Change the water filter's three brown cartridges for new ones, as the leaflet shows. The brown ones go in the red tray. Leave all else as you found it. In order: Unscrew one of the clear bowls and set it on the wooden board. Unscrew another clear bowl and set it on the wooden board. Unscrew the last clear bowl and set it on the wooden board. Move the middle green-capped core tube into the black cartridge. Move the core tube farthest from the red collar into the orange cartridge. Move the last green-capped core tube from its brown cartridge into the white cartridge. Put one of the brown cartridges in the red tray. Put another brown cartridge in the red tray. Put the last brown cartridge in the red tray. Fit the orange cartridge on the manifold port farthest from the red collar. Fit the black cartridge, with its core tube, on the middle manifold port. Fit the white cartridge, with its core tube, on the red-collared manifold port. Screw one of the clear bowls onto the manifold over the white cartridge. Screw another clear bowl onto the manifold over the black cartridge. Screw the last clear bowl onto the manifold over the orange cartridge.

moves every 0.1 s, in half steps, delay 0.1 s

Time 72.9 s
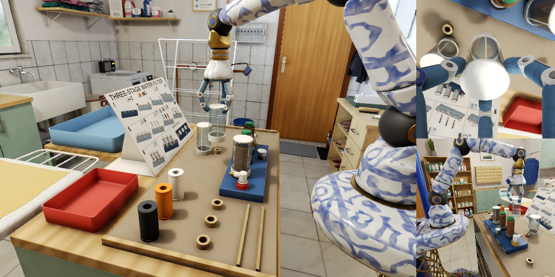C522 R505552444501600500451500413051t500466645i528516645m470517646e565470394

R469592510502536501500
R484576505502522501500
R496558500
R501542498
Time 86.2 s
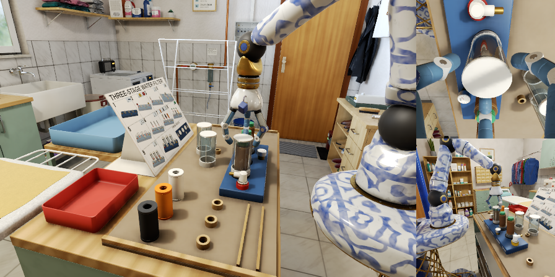C522 R527563416500600500436500577068t500459646i536521647m464520646e582460371

R500500500500606500500
R501500498500606500500
R500500500502606501500
R500500500502606501500e471524454
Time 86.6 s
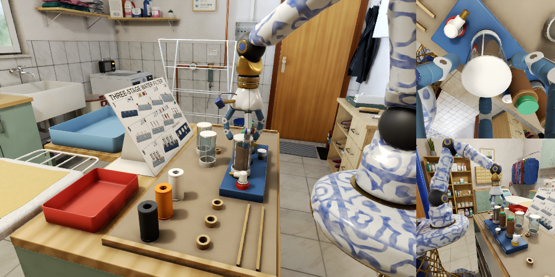C522 R527563416500600500511500599067t500459646i536521647m464520646e578463365

R500500500500606500500
R498500499500606500500
R499500502500608500500
R500500500502608501500
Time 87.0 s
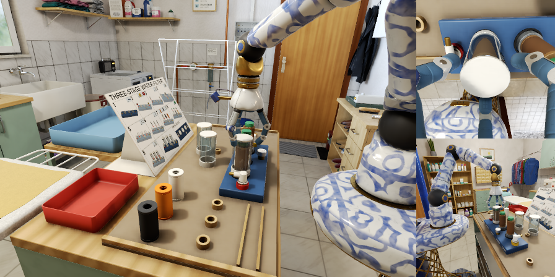C522 R526563415500600500585500553067t500459646i536521647m464520646e569470353

R500500500500606500500
R500500500500606500500
R500500500500606500500e463550463
R501500498500606500500
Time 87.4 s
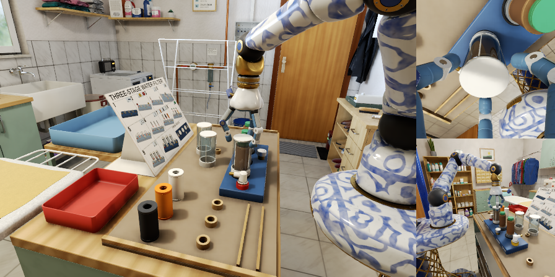C522 R526563416500600500599500485067t500459646i536521647m464520646e564477347

R500500500500606500500
R501500503500600500500
R500500500500562500500
hold
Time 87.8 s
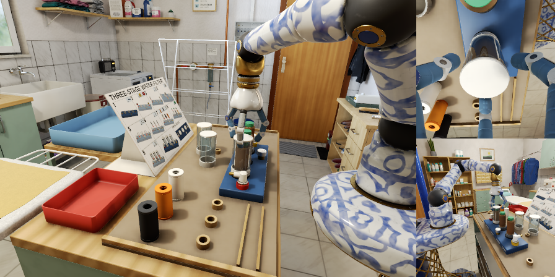C522 R526563415500600500554500416067t500459646i536521647m464520646e556489340

R502500501500502500500
hold
Rt500502501i497499500m502499501
Rt500508501i493496500m507496501
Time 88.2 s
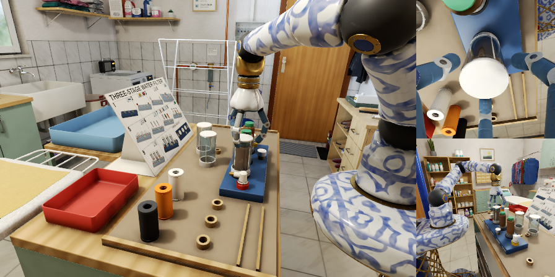C522 R527563415500600500551500414067t500459646i536521647m464520646e556489340

Rt500505500i496498500m504498500
Rt500507499i491495498m509495498
Rt500514496i482489494m518490494
Rt500522492i474485488m527484488
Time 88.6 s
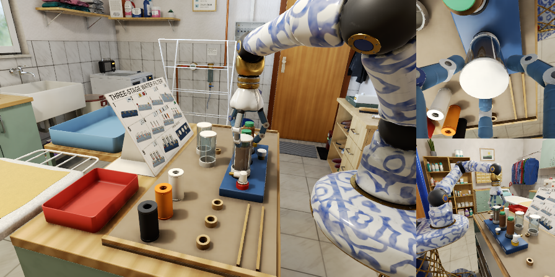C522 R527563415500600500551500414054t500464647i529517646m469518646e556489340

R500498500500494500500t500522491i475486488m527484487
R500498500500456500500t500521492
R500498500500414500500
R500498500500396500500
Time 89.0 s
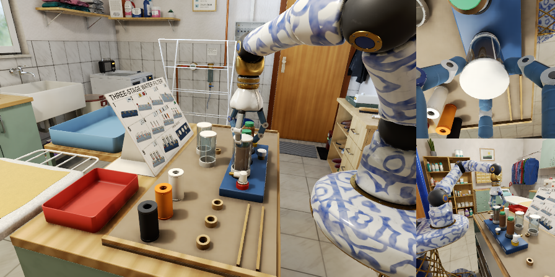C522 R526563416500600500569500428051t500466646i527516646m470517646e559484342

R500498500500392500500e531456527
R501498498500392500500
R501498498500394500500
R501498498500394500500
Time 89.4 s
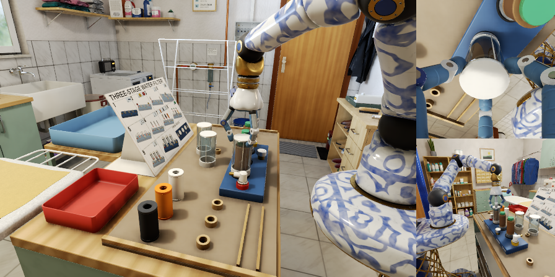C522 R526563416500600500600500500051t500466646i528516645m470517646e566475349

R501498498500392500500
R503498499498392499500
R503498499499394497500m525483488
R503498499501394498500
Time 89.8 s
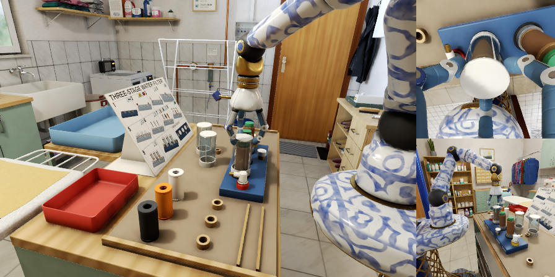C522 R526563416500600500569500572051t500466646i528516645m471517646e573466358

R504498497500394500500e531476538
R505498498498392499500
R505498498498392499500
R504498500498394499500
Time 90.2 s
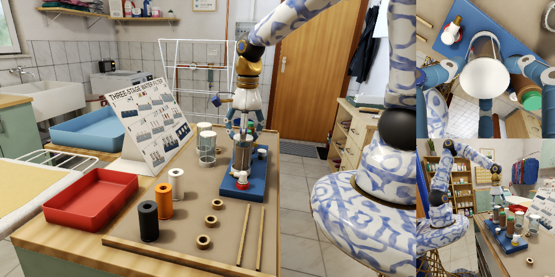C522 R526563416500600500496500600051t500466646i528516645m471517646e580462367

R504498500500394500500
R504498500501394498500e515490522
R506498501499394497500
R506498501499392497500
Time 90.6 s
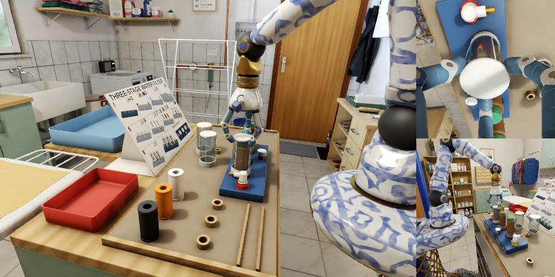C522 R526562415500600500426500567051t500466646i528516645m470517646e583460373

R505498503498392499500
R505498503500394500500
R505498503500394500500
R505498503500394500500e504500509
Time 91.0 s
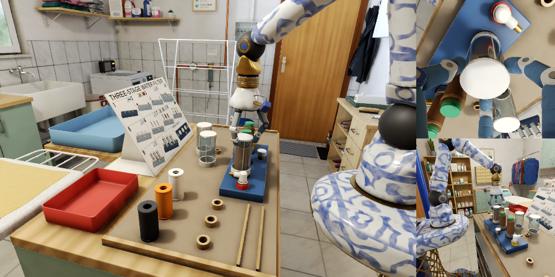C522 R526562415499600500400499492051t500466646i528516645m470517646e585458377

R503498504501394498500i476485489m525482488
R503498504501392498500
R503500504498392499500
R503500504500394500500
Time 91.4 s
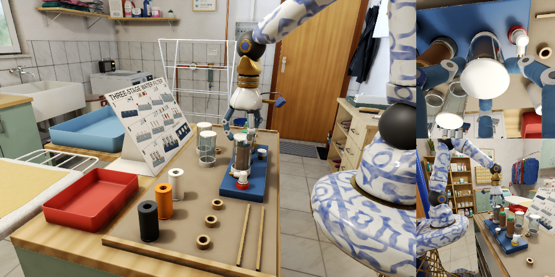C522 R526562415500600500437500423051t500466646i527517646m470517646e586458379

R503498504500394500500
R503498504500394500500
R501500503500394500500
R501500503500392500500
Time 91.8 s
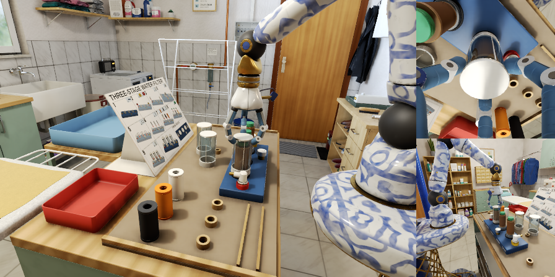C522 R527562416500600500511500401051t500466646i527517645m470517646e588458382

R501500503500400500500
R501500503500438500500
hold
R500500500
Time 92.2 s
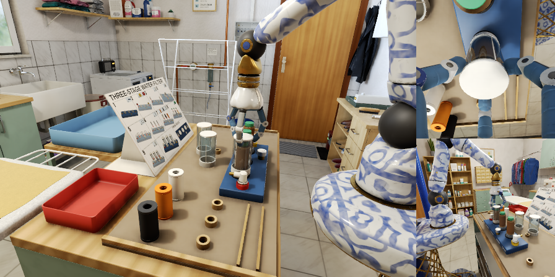C522 R527562416500600500564500423051t500466646i527517645m469517646e588458383

R500500500500500500500i478484489
hold
hold
Rt500516495i483488492m520486492
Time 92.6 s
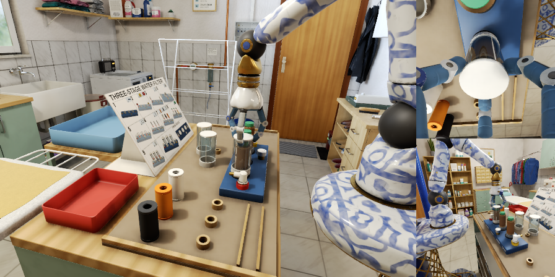C522 R527562416500600500564500423054t500464646i528517646m468517646e588458383

Rt500505499i494496498m507495498
Rt500499500i500501500m499500500
Rt500499500i501501500m499501500
Rt500499500i501501500m499501500
Rt500498500i502501500m499501500
Rt500495500i506503500m496502500
Rt500494500i507503500m496503500
Rt500497500m497502500
Rt500499500
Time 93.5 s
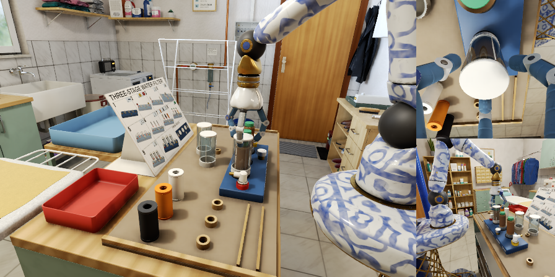C522 R527562416500600500564500423067t500458646i535520646m464520646e588458383

R500498500500508500500i501501500
R500498500500544500500i501500501e496502491
R500500500500584500500
R500500500501604498500
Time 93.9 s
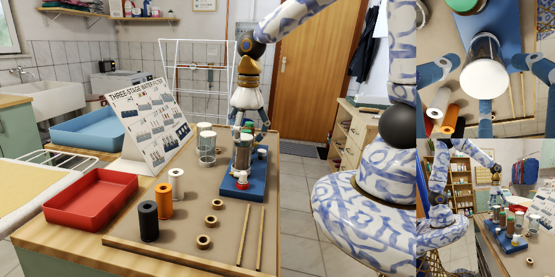C522 R527562416500600500545500411068t500459646i536521646m464521646e588458382

R500500500501606498500
R500500500500606500500
R500500500500608500500
R500500500500608500500
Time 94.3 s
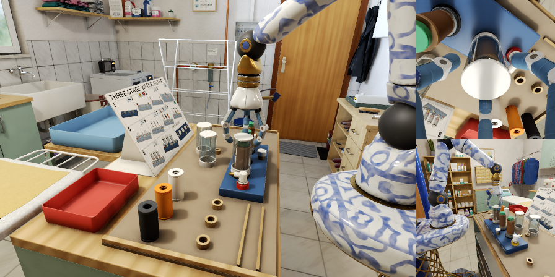C522 R527562416500600500458500409068t500459646i537521647m464521646e587458380

R500500500500606500500
R500500500501606498500e493502484
R500498500501608498500
R498498499500608500500
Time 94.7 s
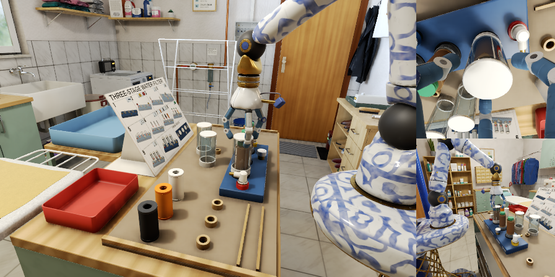C522 R527562416500600500409500458068t500459646i537521647m464521646e586458378

R500500500502606501500
R502500501502606501500e490502481
R501500498500606500500
R500500500500606500500
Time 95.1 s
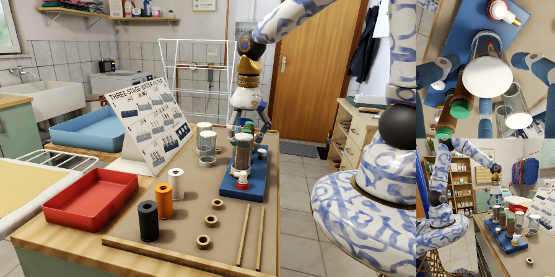C522 R527562416500600500411500546068t500459646i537521647m464521646e584459374

R499500502500606500500
R500498500500608500500
R500500500502608501500e484510471
R500500500502606501500
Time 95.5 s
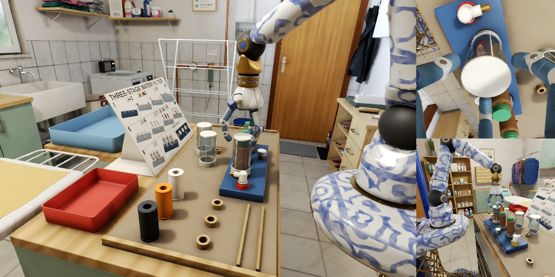C522 R526562416500600500472500596068t500459646i537521647m464521646e581461369

R500500500500606500500
R500500500500606500500e474518460
R500500500502606501500
R501500498502606501500
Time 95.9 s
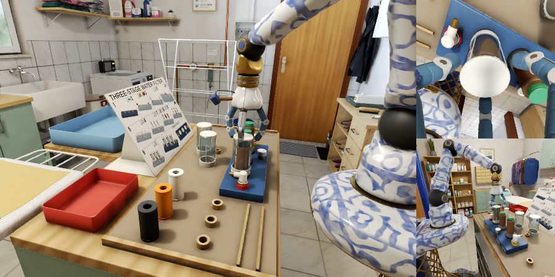C522 R526562416500600500540500592068t500459646i537521647m464521646e577463363

R502500501500606500500
R499500502500606500500e464538454
R498500499500608500500
R501500498500608500500
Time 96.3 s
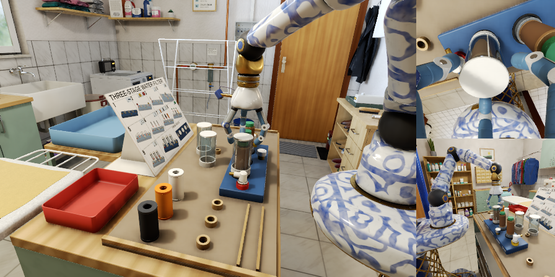C522 R526562415500600500597500525068t500459646i537521647m464521646e569472351

R502500501500606500500
R502500501500606500500
R500500500500606500500
R500500500500606500500
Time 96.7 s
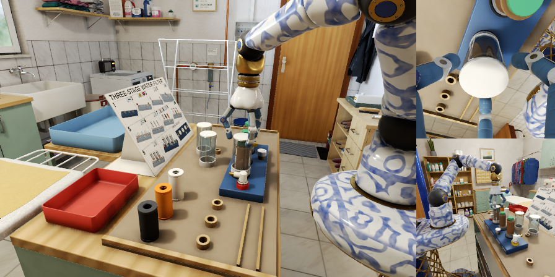C522 R527562415500600500585500447068t500459646i537521647m464521646e561481344

R499500502500598500500
R499500502500562500500
hold
hold
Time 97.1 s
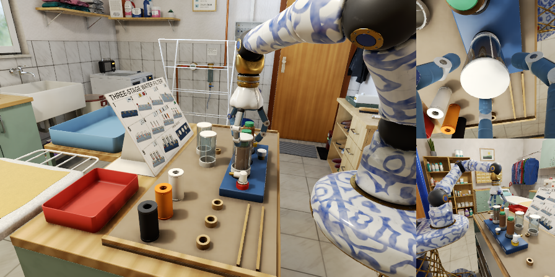C522 R526562416500600500551500414068t500459646i537521647m464521646e557487341

R500500500500500500500
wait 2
Rt500502500i497499500m502499500
Rt500508500i492496500m507496500
Rt500506500i495498500m505498500
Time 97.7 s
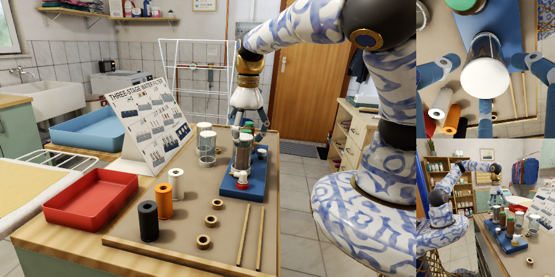C522 R526562416500600500551500414063t500461646i534520647m465520646e557487341

Rt500506499i492495498m508496498
Rt500513496i483490493m518490494
Rt500521493i474485488m527485488
R502498501500492500500t500521493i474485488m527485488
R502498501500456500500
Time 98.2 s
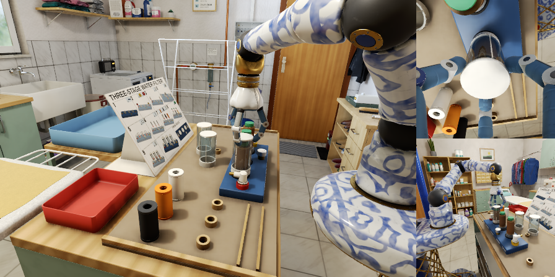C522 R526562416500600500552500414052t500467646i529516645m470517646e557487341

R501498498500416500500i475486489e522466514
R503498499501396498500
R502498501501392498500
R503498499498392499500
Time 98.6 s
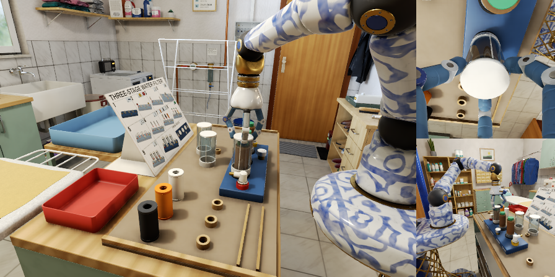C522 R526562416500600500592500460051t500467646i528516646m470516646e563479345

R503498499498392499500
R503498499500392500500
R503498499500392500500
R503498499501392498500
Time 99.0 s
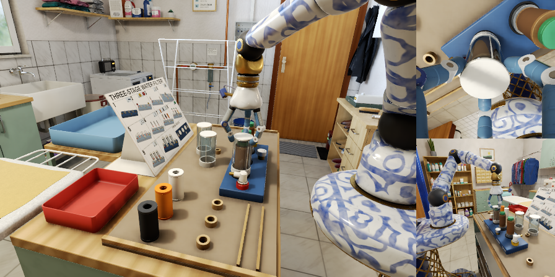C522 R526562416500600500596500529051t500467646i529516646m470516646e569471352

R503498499501394498500
R504498500498394499500
R504498500498392499500e529478542
R504498500500392500500
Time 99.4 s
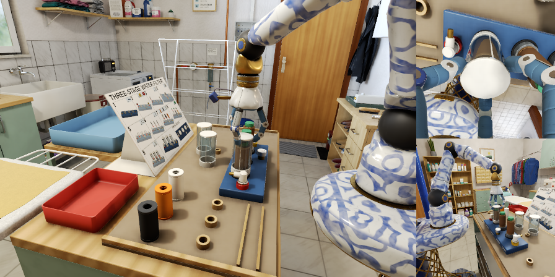C522 R526562416500600500536500593051t500467646i529516646m471516646e578463363

R504498500500392500500
R503498502499392497500
R503498502501394498500
R503500502500394500500e515492522
